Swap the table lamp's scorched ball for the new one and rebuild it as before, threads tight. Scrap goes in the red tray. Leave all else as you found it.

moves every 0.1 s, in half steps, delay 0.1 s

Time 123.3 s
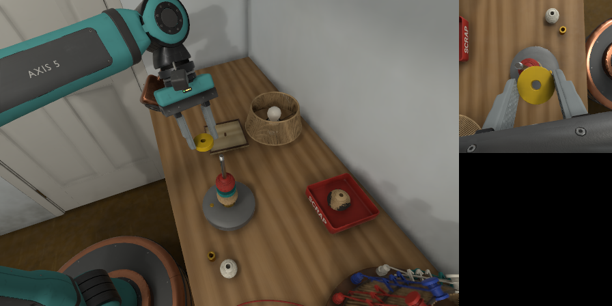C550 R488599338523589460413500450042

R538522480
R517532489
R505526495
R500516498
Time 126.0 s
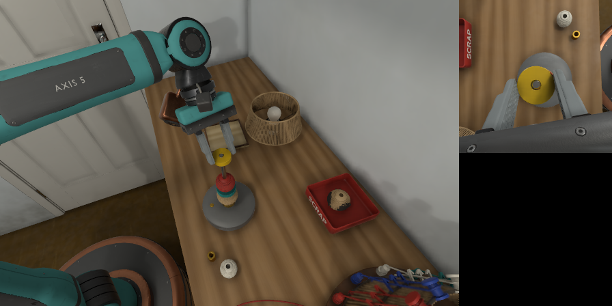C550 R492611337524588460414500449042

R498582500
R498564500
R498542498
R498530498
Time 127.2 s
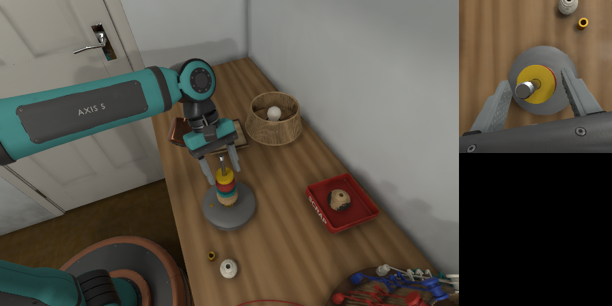C550 R492628337524589460414500449060

R498488500
R496476503
R490454512
R483430525
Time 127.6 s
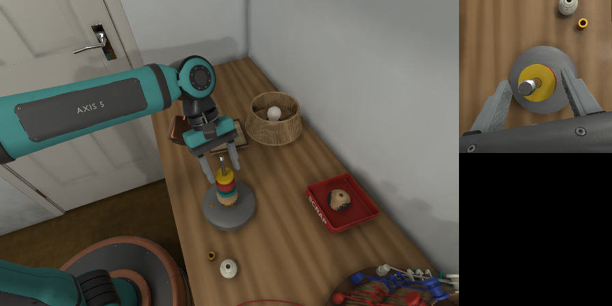C550 R491625338524589460414500449060

R481418521
R482422501
R489436463
R497450422
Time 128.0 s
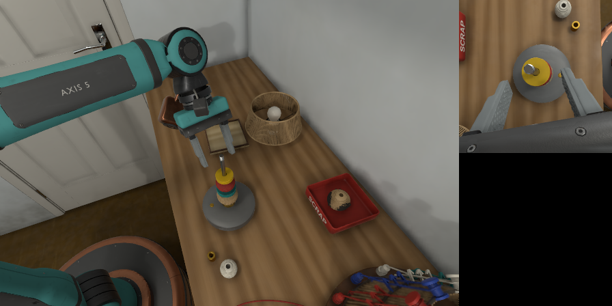C550 R489611337524589460414500449060

R502472391
R505496372
R506528374
R506560388
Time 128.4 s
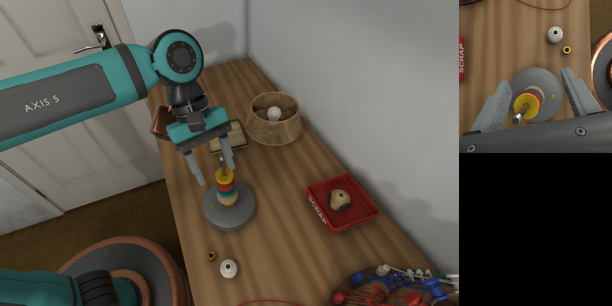C550 R490610319524589461414500449060

R506588402
R503604413
R502612419
R503616423
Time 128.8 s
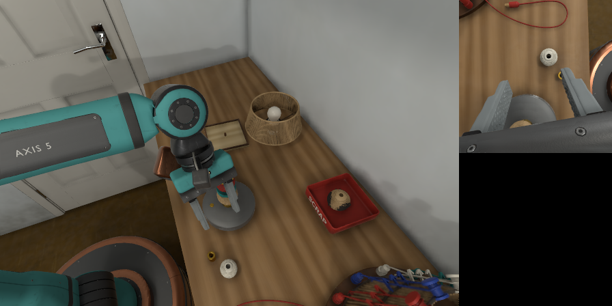C550 R491626303523589460414500449060

R502618433
R502618445
R501604464
R499580480
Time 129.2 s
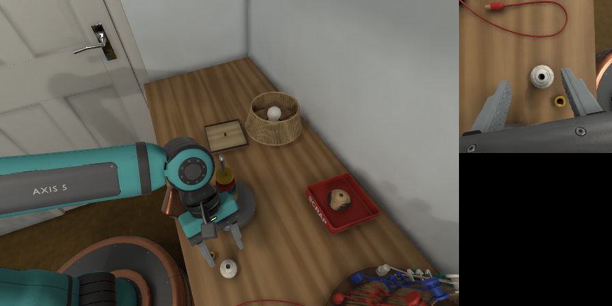C550 R492646293523589460414500449060

R497550492
R498524498
hold
hold
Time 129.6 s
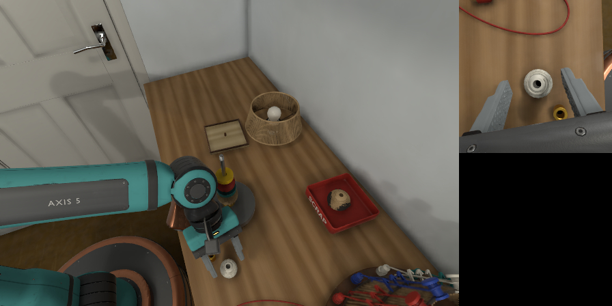C550 R492653292524589460414500449060

hold
R498508500
R498520500
R498538500
R500550500500502498500
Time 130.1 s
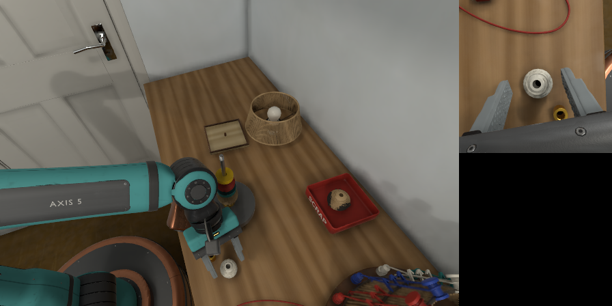C550 R492655292524589460414500449060

R498550498
R498538500
R498520500500500500500
R498508500
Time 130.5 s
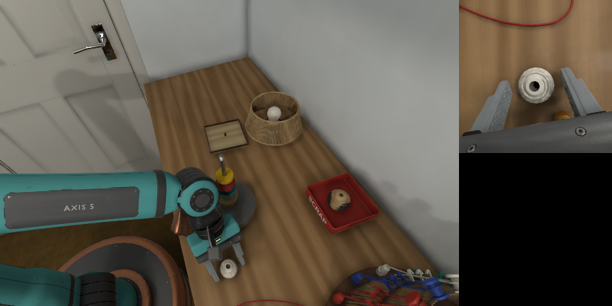C550 R492663292524588460413500450060

hold
hold
hold
R498498500500500500476
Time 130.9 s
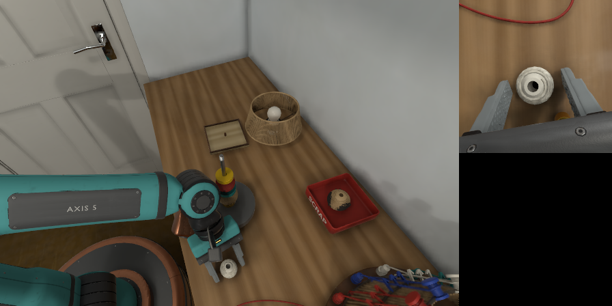C550 R492664292524588460414500450060

hold
hold
hold
R500490498
R500476498
